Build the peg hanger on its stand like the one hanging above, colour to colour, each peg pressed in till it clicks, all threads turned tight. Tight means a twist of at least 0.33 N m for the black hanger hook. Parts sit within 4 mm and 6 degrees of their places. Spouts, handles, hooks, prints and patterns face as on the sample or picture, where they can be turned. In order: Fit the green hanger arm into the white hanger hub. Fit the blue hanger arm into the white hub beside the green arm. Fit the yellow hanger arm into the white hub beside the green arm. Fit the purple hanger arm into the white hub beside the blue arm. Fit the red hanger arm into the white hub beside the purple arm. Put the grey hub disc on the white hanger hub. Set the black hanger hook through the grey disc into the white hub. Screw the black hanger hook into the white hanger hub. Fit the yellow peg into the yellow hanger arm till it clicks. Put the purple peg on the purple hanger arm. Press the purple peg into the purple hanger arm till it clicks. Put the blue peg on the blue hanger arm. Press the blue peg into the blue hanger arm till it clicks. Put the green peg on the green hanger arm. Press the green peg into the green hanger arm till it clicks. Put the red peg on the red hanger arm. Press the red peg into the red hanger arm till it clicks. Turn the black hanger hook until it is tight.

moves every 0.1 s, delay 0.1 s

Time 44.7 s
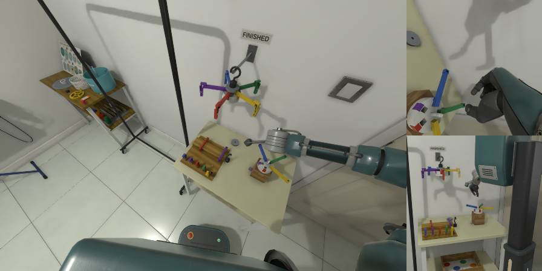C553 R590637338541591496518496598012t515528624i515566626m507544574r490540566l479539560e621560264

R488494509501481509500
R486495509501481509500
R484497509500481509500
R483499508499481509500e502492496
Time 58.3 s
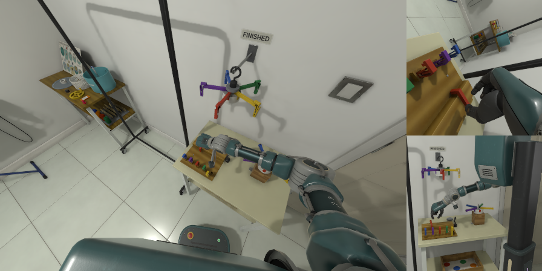C553 R503672362515589544409495541012t515528624i515566625m506543574r490540566l479539559e578607283

R491519512504512498500
R496514504503507498500
R500507501
hold
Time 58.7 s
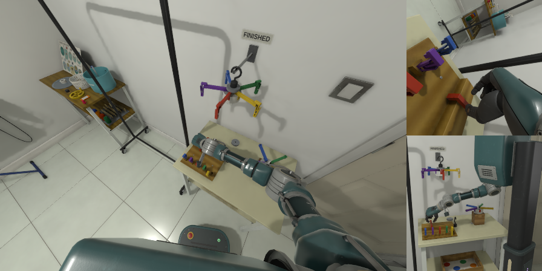C553 R500678366523586545416495554012t515528624i515566625m506543574r490540566l479539559e570614280

hold
R499500499500500500500
hold
R499504499
R500510499
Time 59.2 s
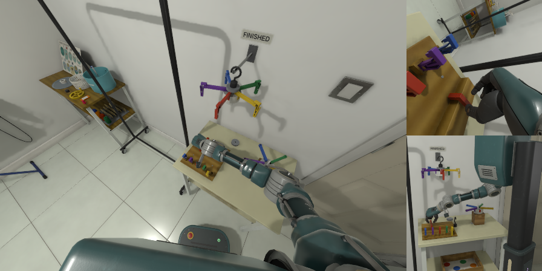C553 R501679367523586545416495554012t515528624i515566625m506543574r490540566l479539559e569614280

R499513499
R499512499i500498500
R499507499t500504500i500495500
R500504499i500495500
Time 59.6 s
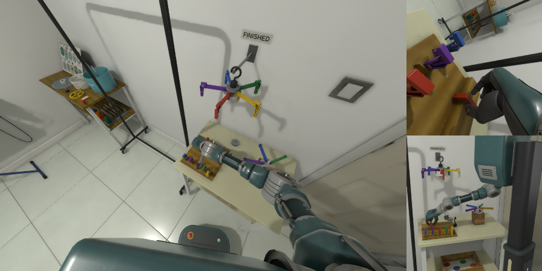C553 R501684367524586545416495554011t515528624i515565626m506543574r490540566l479539559e567616279

R499501500500501501500i500495500
Rt500503500i501495500
R499500499500500500500t500503500i500494500
Rt500503500i500494500
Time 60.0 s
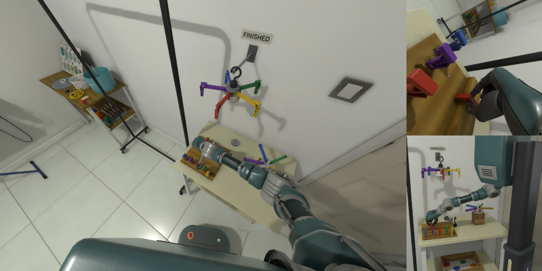C553 R501684367523587545416494555004t515532624i516558626m506543574r490540566l479539559e567616279

Rt500504500
Rt501504499i501495498
Rt502508497i502491496m500500497r500500498l500500498
R500497500t502511496i502489495r500500497
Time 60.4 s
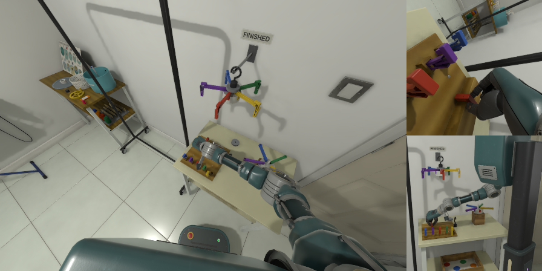C553 R501684367523586545416494554001t514533624i516556626m506543574r490540566l479539559e567616279

R499491500m500500497l501500497
R499485499500501500500t501506498i501494498m500500497r500500497
R499484498500502500500t501505499i501496499m500500497r500500497l501501498
R499486497500506500500m500500497r500500497l500500498
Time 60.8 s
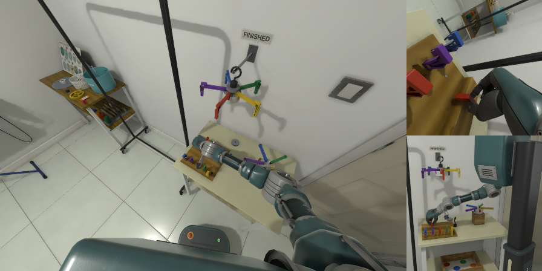C553 R501680366524586544417494555001t515533624i516555625m506544570r490540562l479539556e569615279

R498489497500512499500t501505499m500500497l500501498
R497492495500517499500r500501498
R498494494500520499500i501494498m500501498l500501499e483511493
R500496494501520499500r500501499
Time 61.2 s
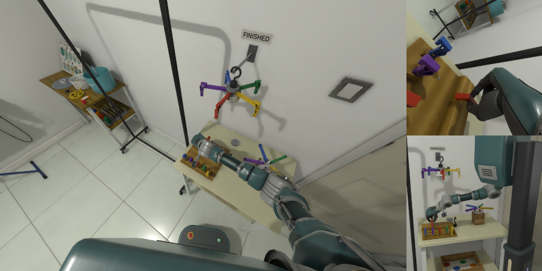C553 R501677365531587539427495569001t515534624i517556626m506544567r490541559l479540554e564619276

R502497494501520499500i500494498r500501499
R502497493501520499500
R503497492500520499500
R503498492500520499500t501506498i501494498
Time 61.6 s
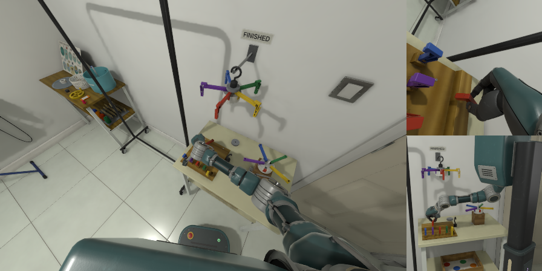C553 R502675362541586530449495586002t515533624i516556625m506545566r490542559l478541553e557622274

R504499491500520499500t501505499i501495499
R505498491501521499500
R506498491501521499500i501495498
R507498491500520499500i501494498
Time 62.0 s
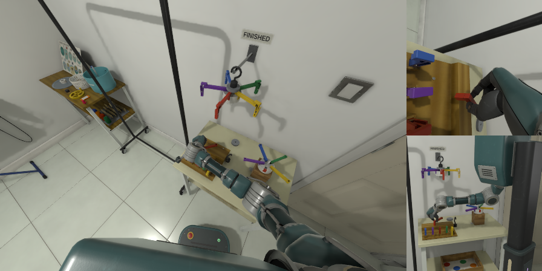C553 R505675359548586517476495597002t515533624i516556626m506545566r490542559l478541553e550624272

R508499490500520499500e485498503
R508499490500520499500i500495498e489494508
R508499490500520499500e493491514
R509499490500520499500e496489516
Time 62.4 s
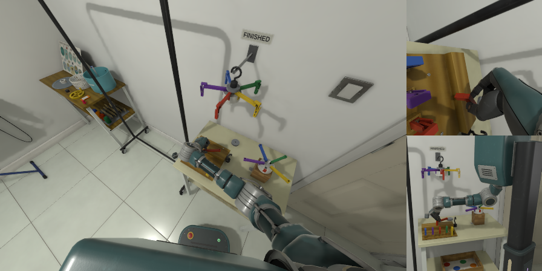C553 R509675354551586503504495600002t515533624i516556625m506545566r490542559l478541553e546623274

R510498489500520499500t500506498e497488516
R511498489499520499500t500508498i501493498e497488515
R511498489499520499500t500505499i501495499e497488515
R512499489499520499500e498488514
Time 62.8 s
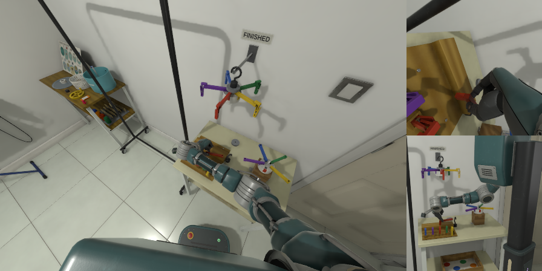C553 R513674350550585488531495595002t515534624i516556625m506545566r490542559l478541553e545619280

R512498489500520500500t501506498i501493498e499488514
R514498488500520500500t501505498i501495498e501489513
R514498488500520499500e501489512
R512498490499517499500t501506498i501495498e501490510
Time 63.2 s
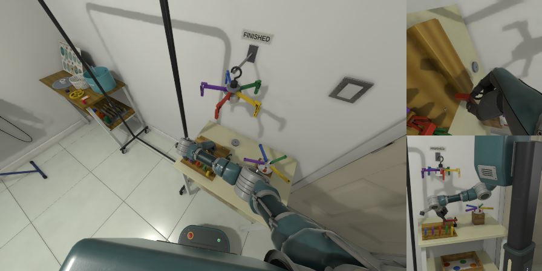C553 R518674345545585475556495583002t515533624i516556626m506545566r490542559l478541553e546614285

R506498494499510500500e500494506
R502499497
R500499499500501500500t500505499
hold
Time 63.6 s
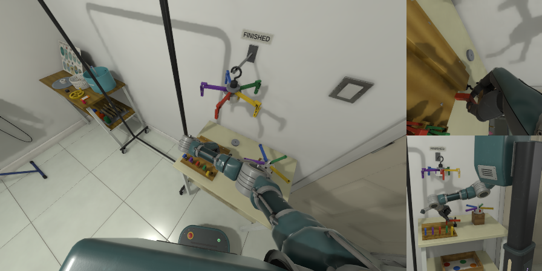C553 R521674342542585468566496575002t515534624i517556625m506545566r490542559l478541553e546613286

Rt501505499
R504499496500506500500e501496504
R510498491500514499500e502495504
R516498488500519499500e505495505
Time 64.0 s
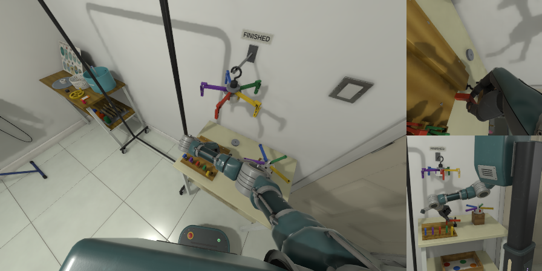C553 R522673342540585466570495571002t515533624i517556625m506545566r490542559l478541553e546612287

R516498487499520500500e510486513
R518497487499520500500e515474522
R519496488500520499500t501506498e516470523
R519496487500521499500t501507498i501493498e515474518
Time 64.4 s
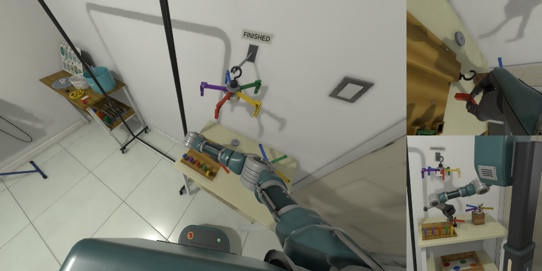C553 R528673336530585456587495549002t515533624i517556625m506545566r490542559l478541553e552604293

R519496486499521500500t501509498i501492498m500500499r500501499l500500499e515479513
R520495486499521500500t501510498i501490497m500500498r500501498l500501498e517483509
R520495487499520500500t501511497i501489496e518486506
R521495487499520500500t502512496i502488495m500500498e520488503
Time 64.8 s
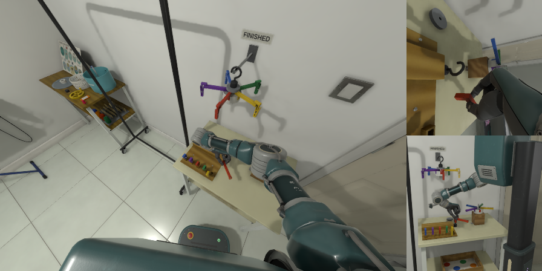C553 R536671331516585449597495523001t515534624i516556626m506545564r490542557l478541552e559597297

R521494487499520500500r500501499e521489501
R522494486499520500500t501510497i501490496e523490499
R523493487500520500500t501506498i501494498e525491498
R524493487500520500500t501505498i501495498m500500501e527492495
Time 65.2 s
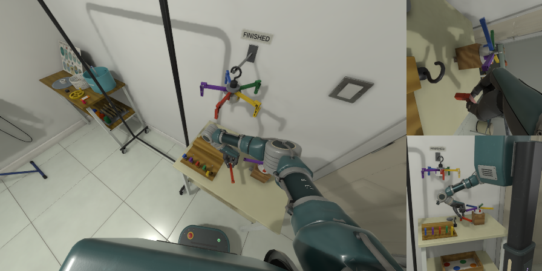C553 R544669326501584446600496495001t515534624i516556625m506545563r490543556l478542551e569593297

R525492487499520500500t501504499m500500502r500499501l501499501e527491495
R526491487499520500500r500499502e528486495
R527490487499520500500t500505499m500500502e529482496
R529488488500520500500l500500501e530478495
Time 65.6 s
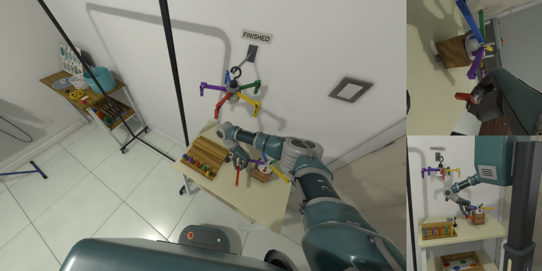C553 R554666321486584448594496467002t515533624i516556625m506545565r490542558l479541552e581588295

R532486488500520500500t500507498e531476494
R538482490500515500500t501506498e531470493
R544478492e528464495
R546474498499502500500t501506498i501494498e522463496
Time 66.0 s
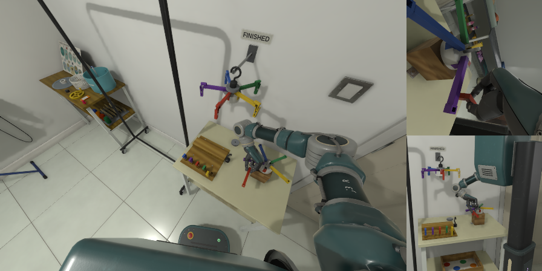C553 R567661317474584453584496446002t515534624i516556625m506545566r490542558l478541553e594576292

R543475504t500505499i500495499e515472497
R531484508e507487498
R518494507
R506501504t501505499
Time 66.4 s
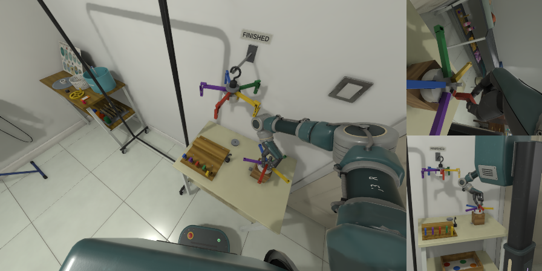C553 R583652319473584453584496445002t515534624i516556626m506545566r490542558l478541553e598568291

R501501501
hold
hold
hold
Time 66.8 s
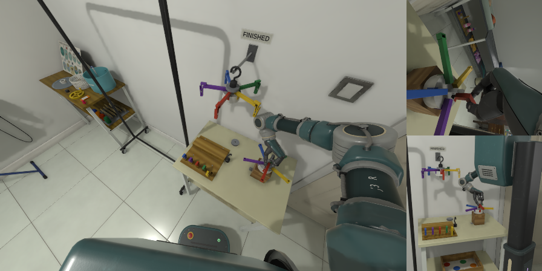C553 R584653320473584452584496446002t515534624i516556626m506545566r490542558l478541553e597568291

R499500499
R499501499498499501500
R499503499496498502500
R499504498497498502500
R499503498
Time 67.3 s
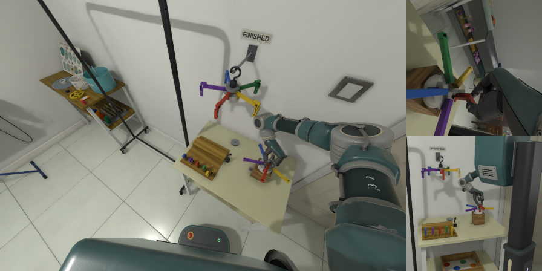C553 R584654320473582449585495447002t515534624i516556626m506545566r490542558l478541553e596570292

R499502499500499500500
R499502499
R499504499
R499505499
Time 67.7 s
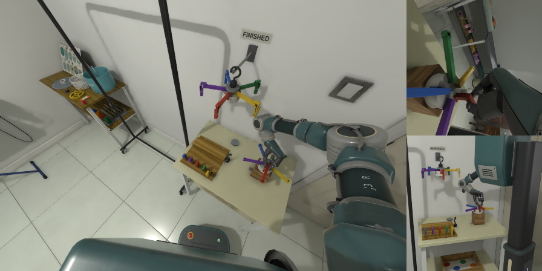C553 R584655320473581448585496448002t515534624i516556626m506545566r490542558l478541553e595571292

R499505499
R499505499
R499505499
R499505499
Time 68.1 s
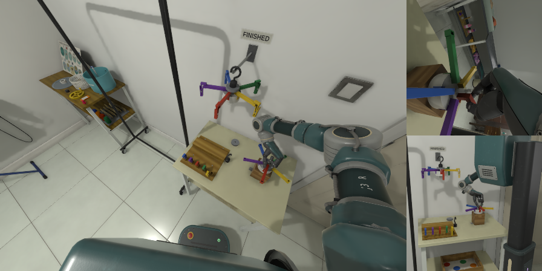C553 R584658320473581448585495448002t515534624i516556626m506545566r490542558l478541553e594572292

R499505499
R499506499
R499506499
R498506499t500504498i501495498
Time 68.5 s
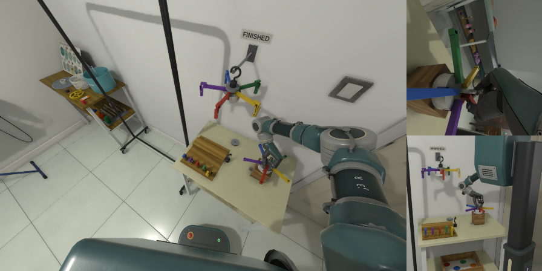C553 R584660320473581448585496448002t515534624i516556626m506545566r490542558l478541553e593574293

R498504499t500502499i500498499
Rt500500501i500501500
Rt500499500i500501500
Rt501498500i500502500
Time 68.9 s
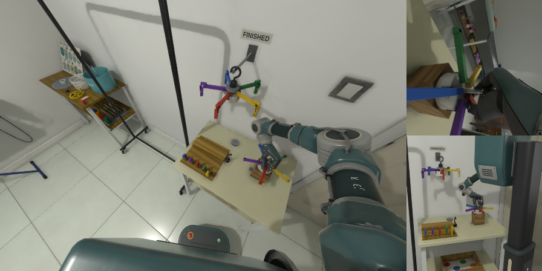C553 R584662320473581448585496448003t515533624i516557626m506545566r490542558l478541553e593575293

Rt501498500i500502500
Rt500496500i499504500
Rt500498500i499506500m500500502r500500502l500500502
Rt499500500r500499505l500499504
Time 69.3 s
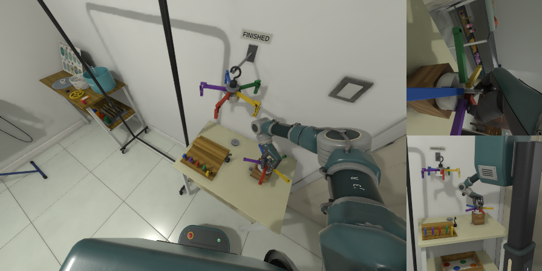C553 R584662320473581448585496448008t515530624i516560626m506545566r490542558l478541553e593575293

Rt500501500i500502500m500500502
Rm500500502r500498503l501498503
Rm500500502r500499503l501499503
Rm500500502l500500502
Rm500500502l500500501
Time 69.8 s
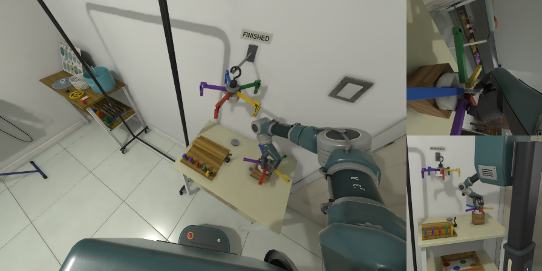C553 R584662320473581448585496448009t515530624i516563626m506545570r490540565l479539559e593575293

Rm500500502r500500501
Rm500500502
R499497499t500498500i499502500m500500502
R499491499
R499486499t500496500i500504500
R498487497500497500500t500492500i500508500m500499501
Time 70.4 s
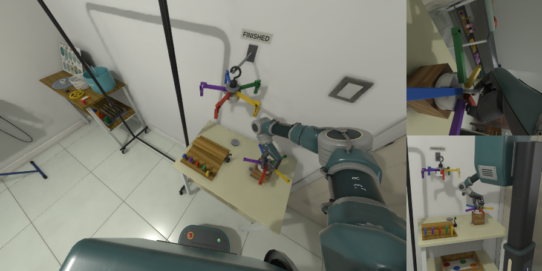C553 R584660320473581448585495448012t515528624i515565626m507545573r490540566l479539559e594573292

R496490495500493500500t500487500i500513500
R493493492499487501500t500484500i500516500
R490495490499482501500t500484500i500516500e501491501
R487498489499479501500e499492502
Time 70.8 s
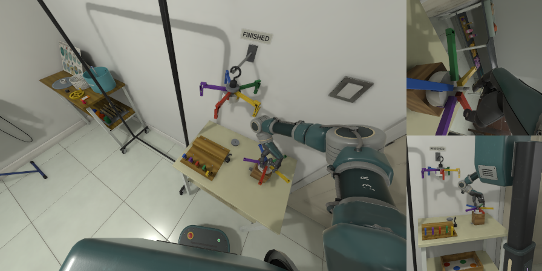C553 R583656318479581445591496459035t515513624i515581626m507544574r490540566l479539559e596570292

R485499490499479501500e496493505
R484500491499480501500
R483500493499480500500
R483499495500479500500
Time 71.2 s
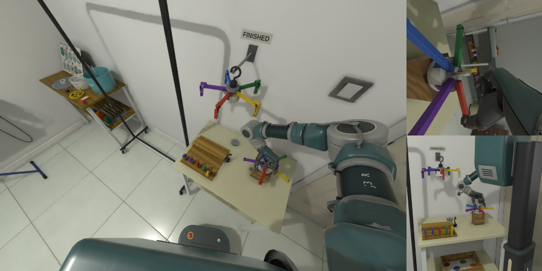C553 R578656314495580440599496487046t515505624i515589626m507544574r490540566l479539559e594567294

R482499496499479500500
R481499498499480501500
R481499500499480501500
R481499503499479500500
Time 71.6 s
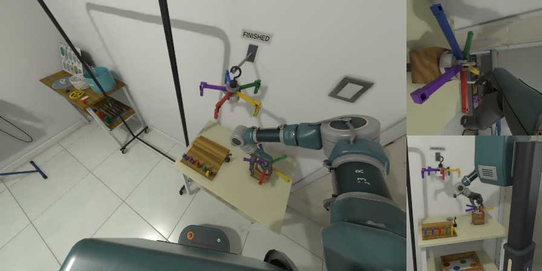C553 R572656313512579440599497516046t515505624i515589626m507544574r490540566l479539559e590567297

R481498505499479500500
R481498507499480500500e482495511
R481498508499480500500
R482498510499480500500
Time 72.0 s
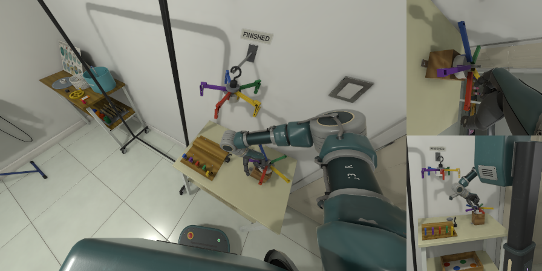C553 R566655316529578445590497544046t515505624i515589626m507544574r490540566l479539559e583565301

R482498511499479500500
R482498513500479500500
R482498515500480500500
R483498517499480500500
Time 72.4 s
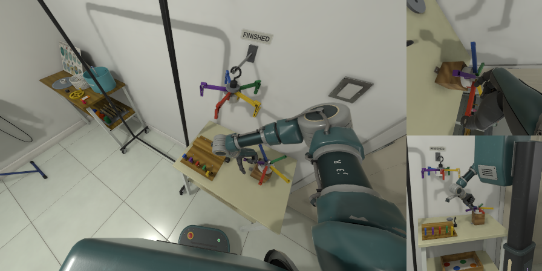C553 R559655321544578455573497568046t515505624i515589626m507544574r490540566l479539559e578564304

R484499519499479500500e485491507
R485500520499479500500
R485500523500480500500
R486501524500480499500e496503501
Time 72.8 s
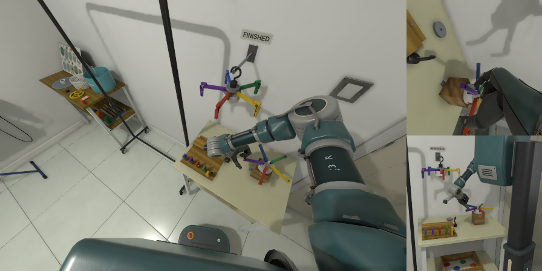C553 R554654330556577468551499586046t515505624i515589626m507544574r490540566l479539559e572561306

R487501525500479499500e505511497
R489503526499479500500e511517494
R491504528500479500500e512518493
R492506530500480500500e511516493
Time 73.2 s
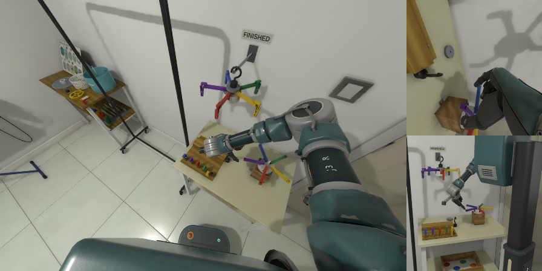C553 R549655341563576485525499597046t515505624i515589626m507544574r490540566l479539559e574566305

R493508532500480499500e506514495
R495510534500479499500e508512494
R497514534500479500500e506511495
R500517536500479500500e506513494
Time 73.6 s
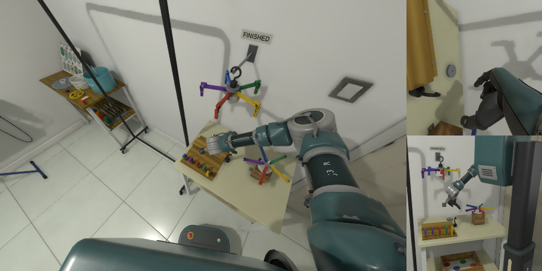C553 R547659355566575503496500600046t515505624i515589626m507544574r490540566l479539559e577571303

R503522536500479500500e504517494
R508528537501479500500e504522492
R512534535501481500500e502529490
R515539530500486500500
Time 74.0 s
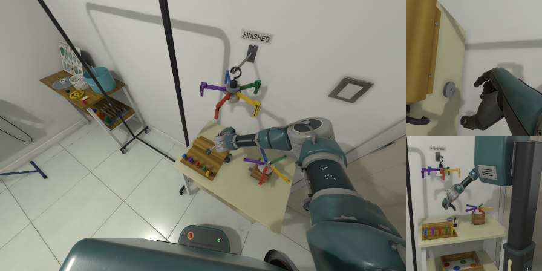C553 R549668371564574521468500595046t515505624i515589626m507544574r490540566l479539559e578579300

R515539522500491500500
R511530513
R507519505501498501500
R503508501
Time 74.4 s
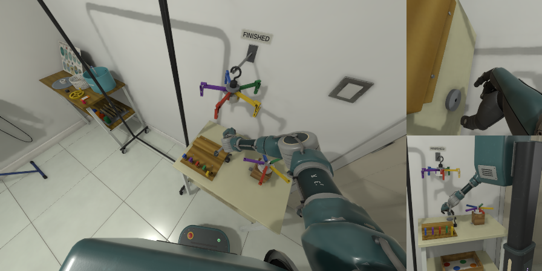C553 R554681380561574528458501591046t515505624i515589626m507544574r490540566l479539559e574588297

hold
hold
hold
R502507500
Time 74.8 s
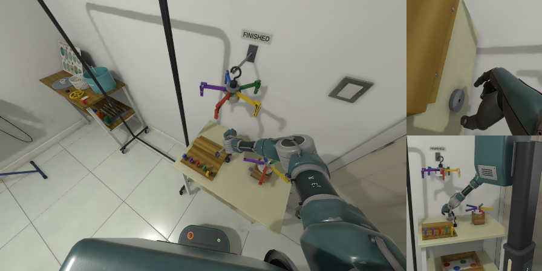C553 R555683380561574529457500590046t515505624i515589626m507544574r490540566l479539559e574589297

R505514501
R507518502
R506516503
R505513502
